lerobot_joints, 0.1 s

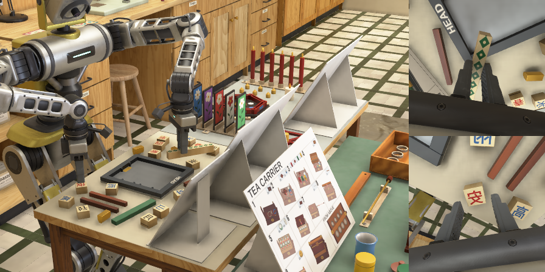R joints 108 61 -126 136 -98 70 24, 299 -220 57, -1 0 -100, 76 -65 -1, 43. L joints 103 15 -115 85 -74 70 -58, 470 42 88, 0 0 -100, -84 54 1, 15. Torso joints 378. Base. Camera 1509 -1317 879, -53 75 -40, 82 58 0
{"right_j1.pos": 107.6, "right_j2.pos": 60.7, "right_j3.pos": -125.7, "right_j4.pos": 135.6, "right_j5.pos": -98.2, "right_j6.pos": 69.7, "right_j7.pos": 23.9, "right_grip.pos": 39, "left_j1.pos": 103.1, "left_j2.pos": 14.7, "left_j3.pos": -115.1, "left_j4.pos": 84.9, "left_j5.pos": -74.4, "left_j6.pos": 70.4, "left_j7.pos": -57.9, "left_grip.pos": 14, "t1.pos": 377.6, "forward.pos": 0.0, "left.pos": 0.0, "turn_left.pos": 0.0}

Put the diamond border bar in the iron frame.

{"right_j1.pos": 107.6, "right_j2.pos": 60.7, "right_j3.pos": -125.7, "right_j4.pos": 135.6, "right_j5.pos": -98.2, "right_j6.pos": 69.7, "right_j7.pos": 23.8, "right_grip.pos": 39, "left_j1.pos": 101.4, "left_j2.pos": 5.3, "left_j3.pos": -114.8, "left_j4.pos": 75.9, "left_j5.pos": -72.2, "left_j6.pos": 70.5, "left_j7.pos": -37.6, "left_grip.pos": 9, "t1.pos": 377.6, "forward.pos": -0.1, "left.pos": 0.0, "turn_left.pos": 0.0}
